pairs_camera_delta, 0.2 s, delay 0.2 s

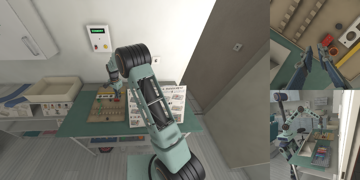R -148 58 791, 2 73 68, -82 -38 43, 16. Base. Camera 682, 0 -73 -69

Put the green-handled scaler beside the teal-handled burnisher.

position x=-97 y=+42 z=-38 rotation rx=+0.0 ry=-20.4 rz=-19.0 | base forward=+0 left=+0 turn_left=+0.0
